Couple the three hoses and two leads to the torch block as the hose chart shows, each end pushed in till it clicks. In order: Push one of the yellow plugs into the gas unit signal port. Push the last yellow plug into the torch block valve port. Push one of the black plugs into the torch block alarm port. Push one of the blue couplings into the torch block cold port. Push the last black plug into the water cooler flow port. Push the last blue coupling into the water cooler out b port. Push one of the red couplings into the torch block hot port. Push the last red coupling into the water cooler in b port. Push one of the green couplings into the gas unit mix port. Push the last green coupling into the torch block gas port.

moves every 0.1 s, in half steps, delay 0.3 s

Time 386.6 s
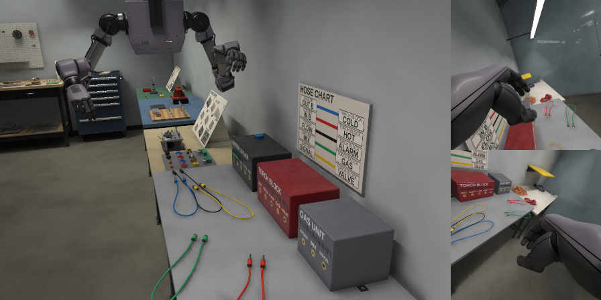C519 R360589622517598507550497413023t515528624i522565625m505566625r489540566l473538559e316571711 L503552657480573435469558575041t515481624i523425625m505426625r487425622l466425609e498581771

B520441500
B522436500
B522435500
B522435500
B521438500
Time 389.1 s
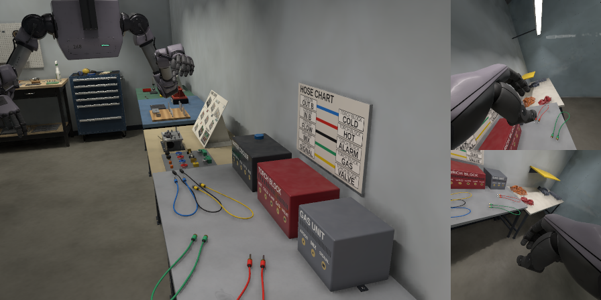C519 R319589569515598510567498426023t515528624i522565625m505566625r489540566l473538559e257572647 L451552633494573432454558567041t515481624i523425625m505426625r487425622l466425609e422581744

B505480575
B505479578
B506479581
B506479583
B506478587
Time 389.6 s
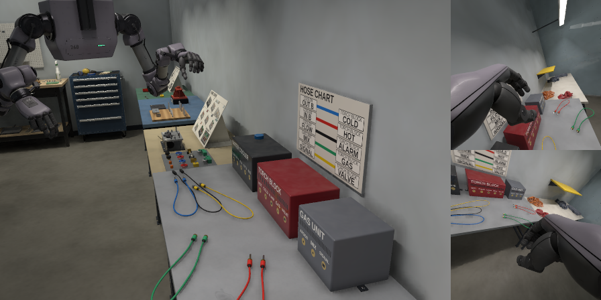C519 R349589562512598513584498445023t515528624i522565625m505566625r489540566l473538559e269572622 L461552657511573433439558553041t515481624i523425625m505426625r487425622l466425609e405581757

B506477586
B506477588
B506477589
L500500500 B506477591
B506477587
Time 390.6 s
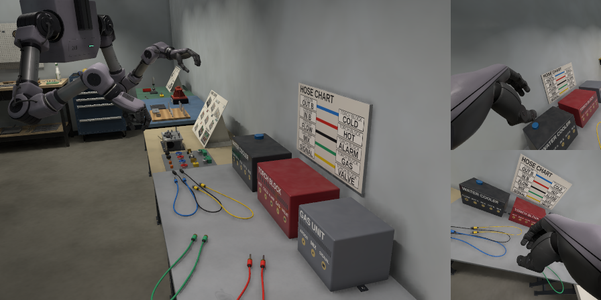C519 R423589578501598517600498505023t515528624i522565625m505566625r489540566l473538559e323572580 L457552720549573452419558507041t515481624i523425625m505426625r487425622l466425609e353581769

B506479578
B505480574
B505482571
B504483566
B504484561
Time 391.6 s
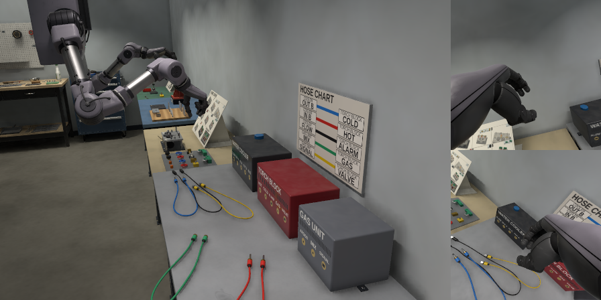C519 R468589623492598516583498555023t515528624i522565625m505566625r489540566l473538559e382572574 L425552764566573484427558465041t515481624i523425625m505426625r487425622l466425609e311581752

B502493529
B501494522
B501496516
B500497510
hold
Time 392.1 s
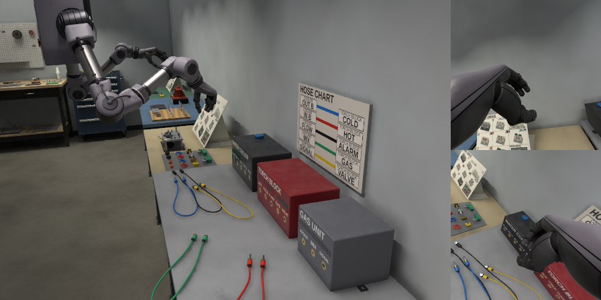C519 R475589639490598515575498566023t515528624i522565625m505566625r489540566l473538559e396572578 L413552772568573493432558455041t515481624i523425625m505426625r487425622l466425609e302581744

hold
hold
hold
hold
hold
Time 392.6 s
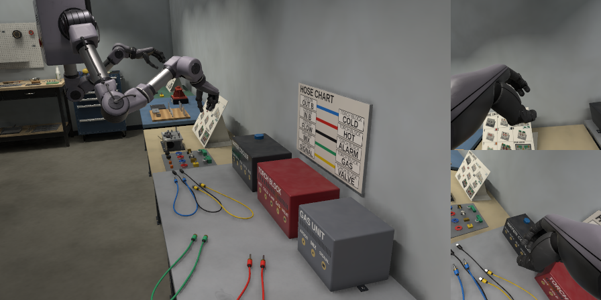C519 R477589643490598514573497569023t515528624i522565625m505566625r489540566l473538559e400571579 L410552774568573496434558453041t515481624i523425625m505426625r487425622l466425609e300581742

R500506500 L500506500
R500514500e500514500 L500514500e500514500
R500524500e502526500 L500526500e500526502
R500532500e502536498 L500532500e502536504
R500540500e500540500 L500538500e500540500
R500548500e498544502 L500548500e498544496
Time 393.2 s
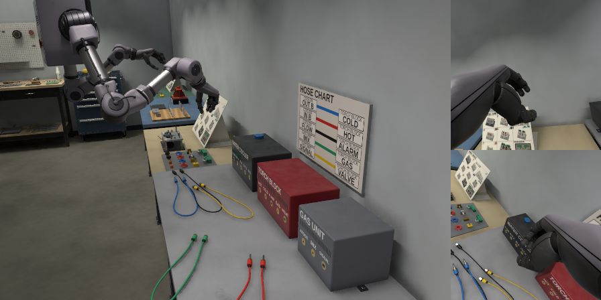C519 R477591643490598514573497569023t515528624i522565625m505566625r489540566l473538559e400572579 L410554774568573496434558453041t515481624i523425625m505426625r487425622l466425609e300582742

R500552500e496546502 L500554500e495544492
R500550500e496546502 L500552500e496544494
R500546500e498544500 L500544500e500544498
R500542500e500544500 L500540500e500544502
R500542500e500544500 L500542500e500544502
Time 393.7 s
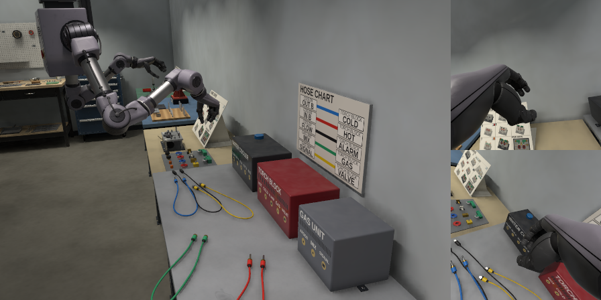C519 R477604643490598514573497569023t515528624i522565625m505566625r489540566l473538559e399585579 L410567774568573496434558453041t515481624i523425625m505426625r487425622l466425609e300594741

R498542500e500544500 L500542500e500542500
R500542500e500542500 L500542500e500542500
R500544500e500544500 L500544500e500542500
R500542500e500544500 L500542500e500544502
R500544500e500544500 L500542500e500544500
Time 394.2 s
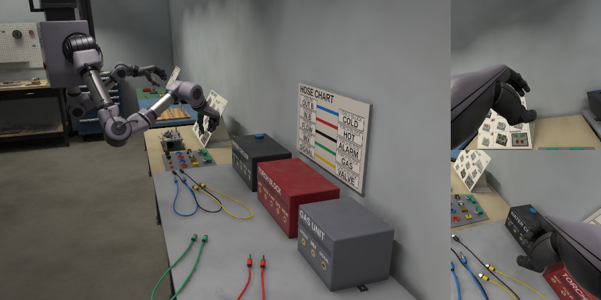C519 R477615643490598514573497569023t515528624i522565625m505566625r489540566l473538559e399597579 L410579774568573496434558453041t515481624i523425625m505426625r487425622l466425609e300606741

R500542500e500542500 L500540500e500542500
R500540500e500542500 L500542500e500542500
R500542500e500544500 L500544500e500542500
R500542500e500542500 L500542500e500542502
R500544500e500544502 L500544500e500544500
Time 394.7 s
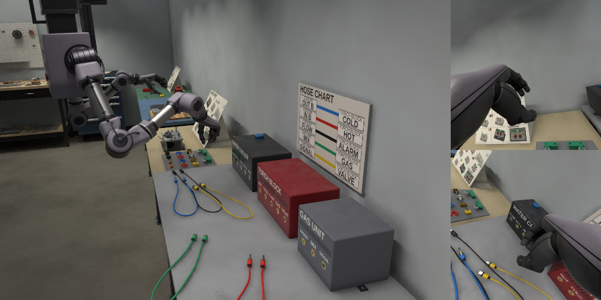C519 R477625643490598514573497569023t515528624i522565625m505566625r489540566l473538559e399606579 L410589774568573496434558453041t515481624i523425625m505426625r487425622l466425609e300615741

R500544500e500544500 L500544500e500544500
R500544500e500544500 L500544500e500544500
R500544500e500544500 L500542500e500544500
R500540500e500542500 L500540500e500542502
R500542500e500544500 L500542500e500542500
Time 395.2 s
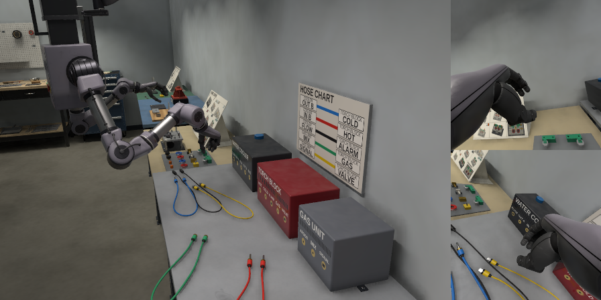C519 R477637643490598514573497569023t515528624i522565625m505566625r489540566l473538559e399617579 L410600774568573496434558453041t515481624i523425625m505426625r487425622l466425609e300626741

R500542500e500544500 L500544500e500544500
R500544500e500544500 L500544500e500544500
R500542500e500544500 L500542500e500544500
R500542500e500544500 L500542500e502544502
R500536500e504540498 L500536500e502542506
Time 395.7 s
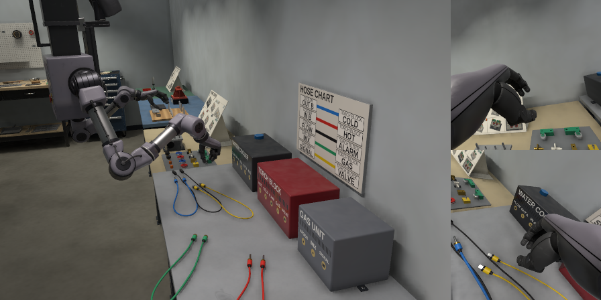C519 R477648643490598514573497569023t515528624i522565625m505566625r489540566l473538559e399628579 L410611774568573496434558453041t515481624i523425625m505426625r487425622l466425609e300637741

R500528500e506536498 L500528500e505538508
R500518500e504524498 L500518500e504526506
R502510500 L500510500
hold
R500502500
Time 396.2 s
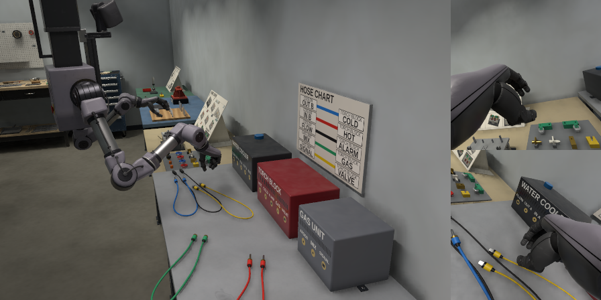C519 R477657643490598515573497569023t515528624i522565625m505566625r489540566l473538559e400639579 L410620774568573496434558453041t515481624i523425625m505426625r487425622l466425609e300648742

hold
hold
R500510502
R500520504500502500500
R499534508500504500500
R497540512500506500500
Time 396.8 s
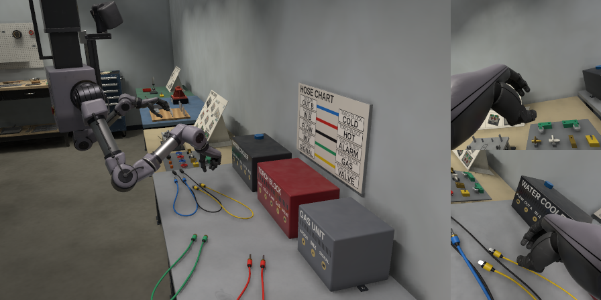C519 R477657643490598515573497569023t515528624i522565625m505566625r489540566l473538559e400640579 L410621774568573496434558453041t515481624i523425625m505426625r487425622l466425609e300649742

R499536510
R501528508500504500500
hold
R500506500
hold
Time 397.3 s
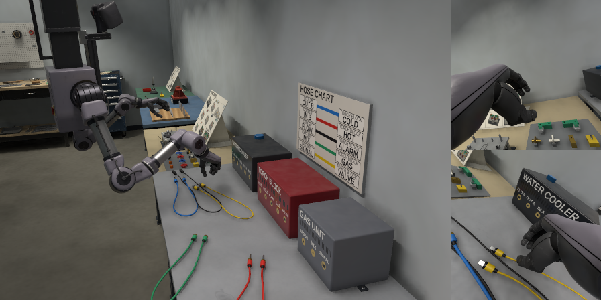C519 R476665645490598515575497566023t515528624i522565625m505566625r489540566l473538559e396644585 L410621774568573496434558453041t515481624i523425625m505426625r487425622l466425609e300650742

hold
hold
R490506505505500492500t500503500i500498500m500497500
R482516507511500483500t500504500i500496500m500496500
R473526510517500477500t500504500m500496500
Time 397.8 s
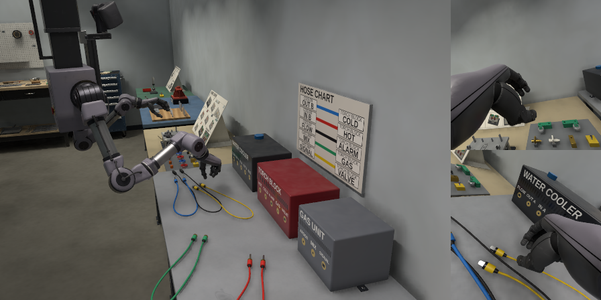C519 R477667645490598515575497566023t515528624i522565625m505566625r489540566l473538559e395645586 L410621774568573496434558453041t515481624i523425625m505426625r487425622l466425609e300649742

R469528514522500472500t500503500i500496500m500495500
R467530516524502470500t500503500i500497500m500497500
R467532514522502470500i500499500
R473532512517502477500t501509497i500496499m500496498r500500498l500500498
R482530507511502483500t500501500i500499500m500499500r500499500l500500501
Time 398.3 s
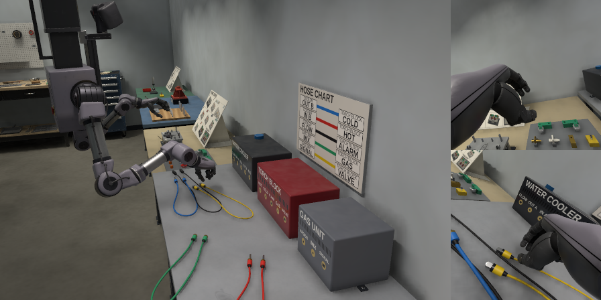C519 R471672649510595529573472563012t515533624i522560625m505559625r489540566l473538559e379648581 L410621774568573496434558453041t515481624i523425625m505426625r487425622l466425609e300649742

R492526507507500491500t500503499i500498499m500498499l500501500
R496524506t500508498i500496499m500496499r500500498l500500498
R503518508t500497501i500502501m500501501r500500501l500499500
R509514511t500501500i500500501m500499500r500501500l500499500
R511516513496500504500t499493502i500503501m500505503r500500502l500500502
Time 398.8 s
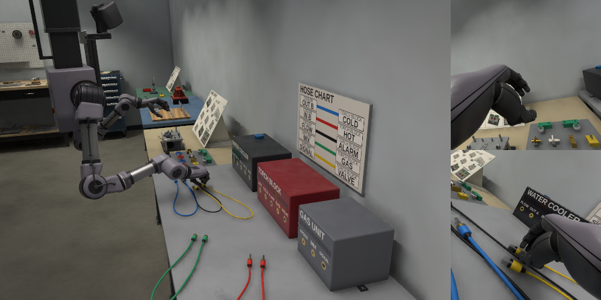C519 R467679651523590538568457559004t516538623i521557624m505557624r489540565l473538559e368649582 L410621774568573496434558453041t515481624i523425625m505426625r487425622l466425609e300649742

R513514515494500506500
R515510515487500515500m500502501
R513510515479500523500t500497501
R513510513476500528500
R513510513474500530500m500499500
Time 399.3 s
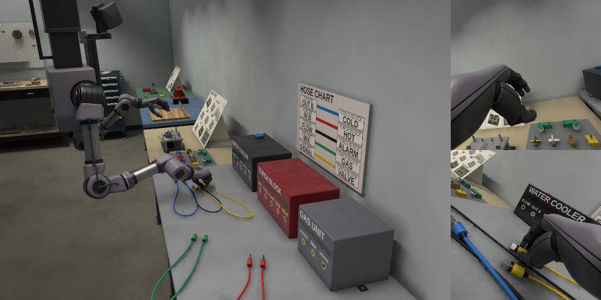C519 R470681654521591536569460560009t515536624i522560625m505560626r489540566l473537560e370651587 L410621774568573496434558453041t515481624i523425625m505426625r487425622l466425609e300650742

R511512511474500530500t499499501i500498500
R509512511476500528500
R507514508483500519500t499501500m500499499
R502516504491500511500t499502500i500498499
R498516500t499505499
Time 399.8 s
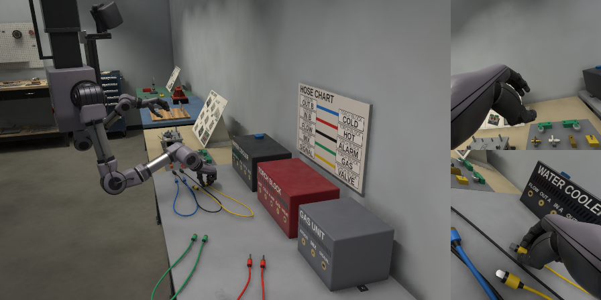C519 R473682656498599516575491565013t515532625i522560626m505560626r489540566l473538560e381653601 L410621774568573496434558453041t515481624i523425625m505426625r487425622l466425609e300650742

Rm500499500
Rt500505499i500500501m500496501
Ri500501500
Rt500506498i500499499m500501500
Rt501515496i500495498m500499499r500500498l500500498
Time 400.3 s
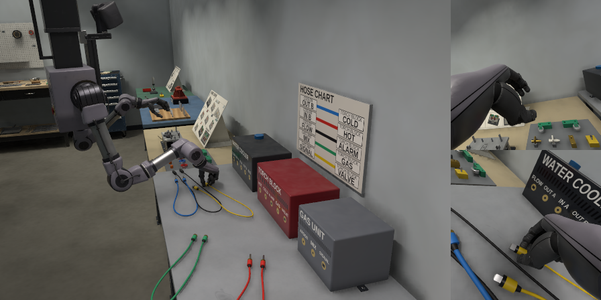C519 R474682657491599510575500566013t515530626i521559625m505558625r489540566l473538560e387653608 L410621774568573496434558453041t515481624i523425625m505426625r487425622l466425609e300649742

Rt502524492i499492497m500495497r500500497
Rt502527490i499489496m500491496r500500497l500500497
Rr500500497
Ri499488496m500491496r500500497l500500498
R496508498t503524491r500500497l500500498
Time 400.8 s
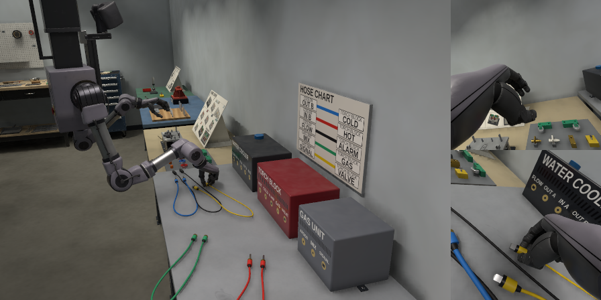C519 R474682657492599510575499566010t515533625i521558625m505557624r489540564l473538558e386653608 L411621774568573496434558453041t515481624i523425625m505426625r487425622l466425609e300649742

R496500498500502502500
R496482498r500501497l500500498
R498460500
R502438500500500502500t502516495i499491497m500493497r500501498l500501498
R502424500r500501498l500501498
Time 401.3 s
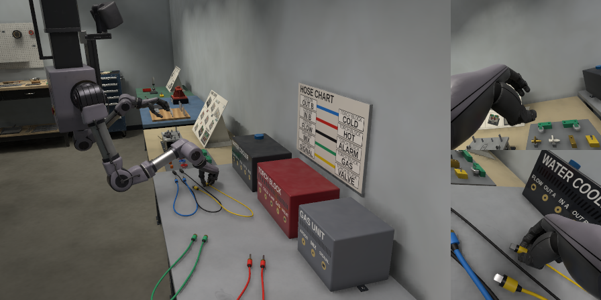C519 R473682657491599510576500565009t515534624i521559625m505557624r489540560l473538555e386653608 L410621774568573496434558453041t515481624i523425625m505426625r487425622l466425609e300650742

R502428500t502517494i499490496
R500440500t502517495r500501499l500501499
R500460500r500501499l500501499
R500482500i499491497l500501499
Rl500501499
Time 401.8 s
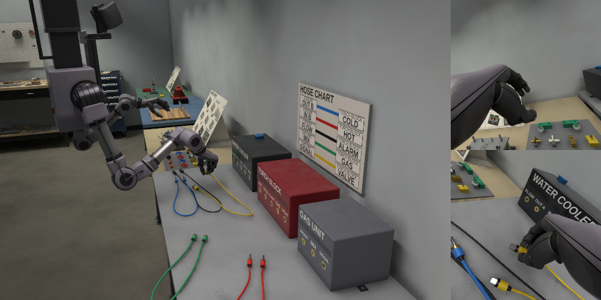C519 R473664657491599510576500565009t515534625i521559625m505558624r488542556l473539552e393651607 L410621774568573496434558453041t515481624i523425625m505426625r487425622l466425609e300649742

R500500500
hold
R502500494500504500500
R505500486500510500500
R508500469500518500500
R513500453500528500500
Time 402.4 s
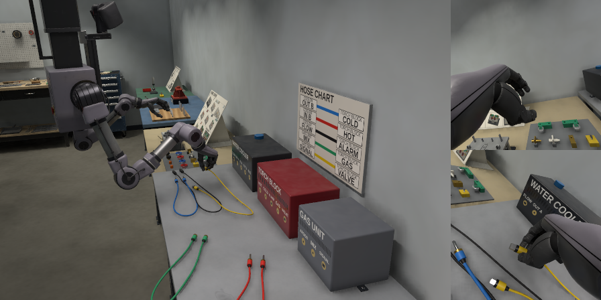C519 R473662657490599511576501565009t515534625i521559625m505558625r488543555l472540551e394651607 L410621774568573496434558453041t515481624i523425625m505426625r487425622l466425609e300649742

R514500443500534500500
R516502439500538500500
R516502439500540500500
R516500437500540500500
R516500437500538500500
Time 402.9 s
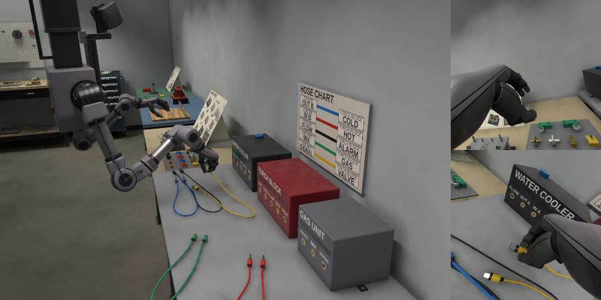C519 R476662648492599512587501549009t515534625i521559625m505558625r488543555l472540551e393650598 L410621774568573496434558453041t515481624i523425625m505426625r487425622l466425609e300649742

R518500435500540500500
R516502435500540500500
R516500439500540500500t503516495i499490496
R516500437498540500500
R516500437498540500500
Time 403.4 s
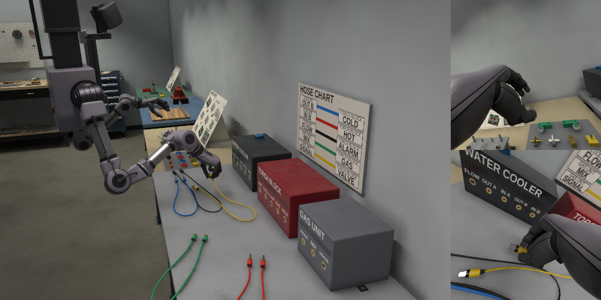C519 R480662631497599515599501515009t515534625i521559625m505558625r488543555l472540551e391646583 L410621774568573496434558453041t515481624i523425625m505426625r487425622l466425609e300649742

R516500437500540500500
R518500437500540500500
R518502435500540502500
R518500437500540502500
R516500437498540500500
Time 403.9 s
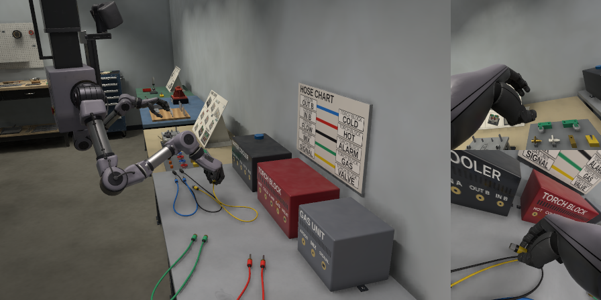C519 R484662615502599515598501480009t515534625i521559625m505557625r488543555l472540551e391640572 L410621774568573496434558453041t515481624i523425625m505426625r487425622l466425609e300649742

R516500439498538500500
R516502439500540500500
R518500437500540500500
R516498437498540500500
R516498437498540502500
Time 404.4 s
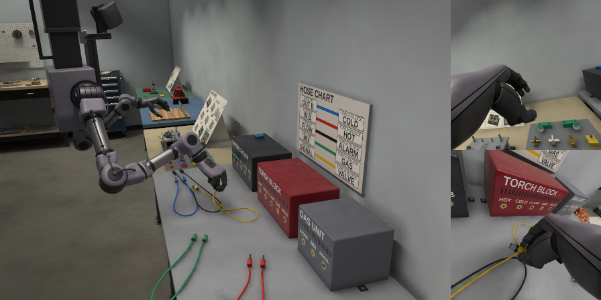C519 R489662598506599514584502446009t515534625i521559625m505557625r488543555l472540551e394634565 L410621774568573496434558453041t515481624i523425625m505426625r487425622l466425609e300649742

R516500439500540502500t503518494i499489496
R518500437500540500500t503516495i499490497
R516500437498540500500
R516500439498538500500t502517494i499489496
R518500437500540500500t502516495
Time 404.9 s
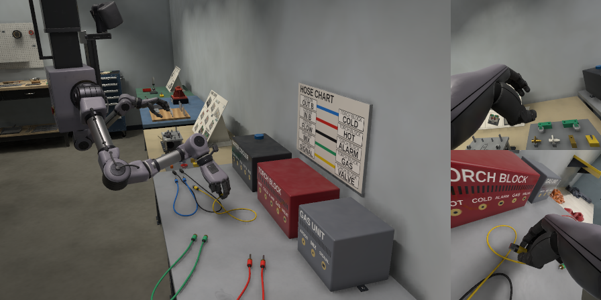C519 R493662582510599511560503420009t515534625i521559625m505557625r488543555l472540551e399629562 L410621774568573496434558453041t515481624i523425625m505426625r487425622l466425609e300649742

R518500439500540500500t502517494
R516500439498540502500t502516495i499490496
R514500443498538502500t502519494i499489496m500493497
R513500453498530500500t503521493i499488495m500492496
R510500465498522500500t503523492i499486495m500490496
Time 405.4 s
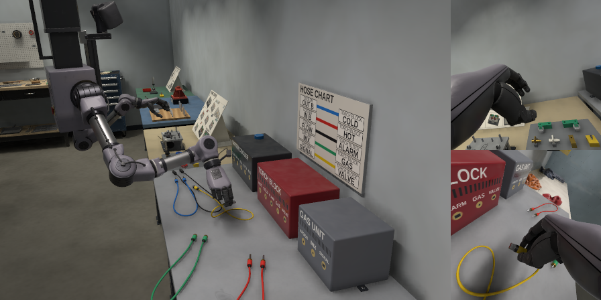C519 R497662565513599507528503404009t516534625i521558625m505557624r488543555l472540551e405626563 L410621774568573496434558453041t515481624i523425625m505426625r487425622l466425609e300649742

R505500482500512500500 L500500500
R502500494t502516495i499490496m500494497
hold
R498500500498500500500
R500500500
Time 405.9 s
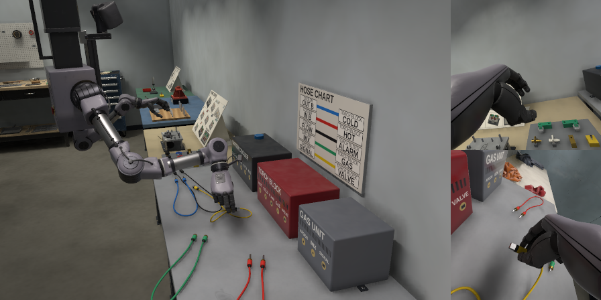C519 R500662554514599504504503400009t515534625i521558625m505557625r488543555l472540551e411625567 L410621774568573496434558453041t515481624i523425625m505426625r487425622l466425609e300650742

hold
hold
B499498500
B497491501
B495481503
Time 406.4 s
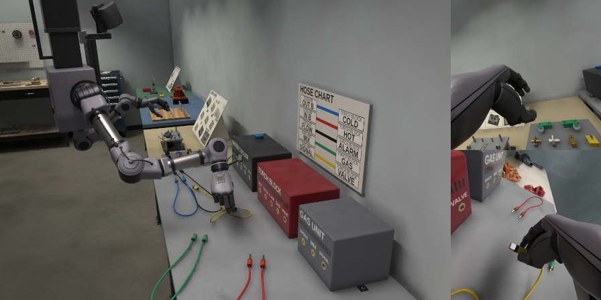C519 R500662554514599503503503400009t515534625i521558625m505557625r488543555l472540551e411625567 L410621774568573496434558453041t515481624i523425625m505426625r487425622l466425609e300650742

B492471505
B489463507
B486455508
B484447509
B483442509
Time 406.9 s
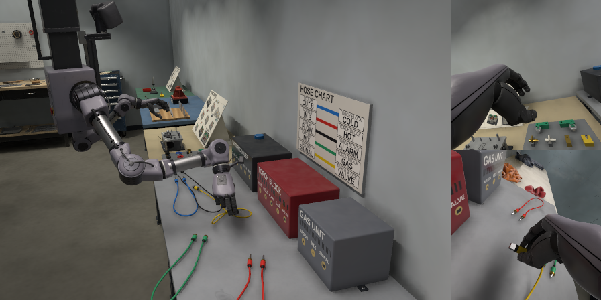C519 R502662549514599503504503400009t515534625i521558625m505557625r488543555l472540551e413625561 L411621768568573496434558452041t515481624i523425625m505426625r487425622l466425609e301649735

B482438510
B481433511
B481432512
B480431512
B480432512
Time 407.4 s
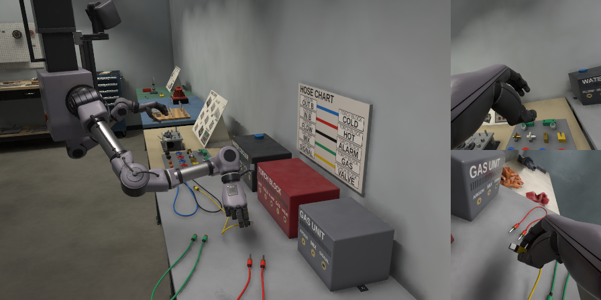C519 R513662523514599504508503400009t515534625i521558625m505557625r488543555l472540551e424625529 L413621739568573499436558450041t515481624i523425625m505426625r487425622l466425609e305649698

B480433511
B481435511
B483440510
B485447509
B486453508
